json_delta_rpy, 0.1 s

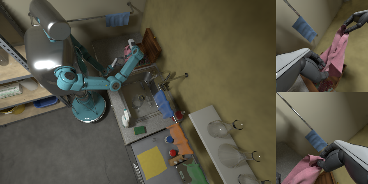R 539 35 367, 12 48 -87, 9 87 49, 0, tips 15 43 122, 21 55 124, 4 54 123. L 501 18 174, 96 -25 -9, -27 -90 -34, 17, tips 15 -32 124, 21 -63 125, 4 -65 125. Base. Camera 172 -710 1278, 27 32 -91, 92 -36 15

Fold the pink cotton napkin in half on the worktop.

{"left": {"grip": 0.13, "thumb": {"thumb_x": 0.2, "thumb_y": -4.0, "thumb_z": -0.7}, "index": {"index_x": 0.0, "index_y": 3.4, "index_z": -0.5}, "middle": {"middle_x": 0.0, "middle_y": 1.4, "middle_z": -0.2}}}
